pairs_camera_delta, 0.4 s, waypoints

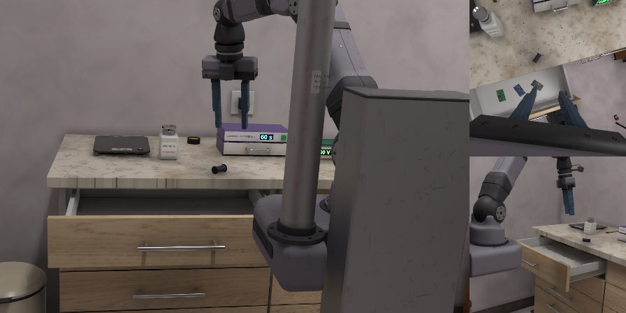R -8 -85 1463, 3 92 39, 97 7 -22, 56. Camera 552, 6 -97 -24

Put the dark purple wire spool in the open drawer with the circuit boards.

position x=-48 y=+61 z=+125 rotation rx=+10.6 ry=+26.5 rz=+3.4
